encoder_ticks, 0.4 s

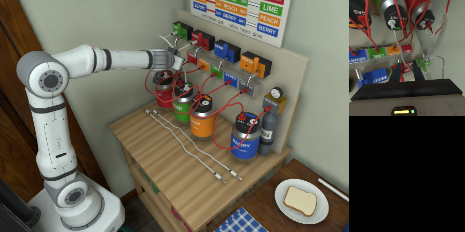R joints 12 9 106 74 25 -71, 686 -42 419, 84 23 -49, -13 96 23, 30. Torso joints 491. Base. Camera -83 -614 966, 57 47 -67, 56 -82 -9
2185,2146,3258,2887,2330,1239,30,491,0,0,2048

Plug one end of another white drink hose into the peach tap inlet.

2131,2019,3368,2956,2384,1464,26,491,0,0,2048
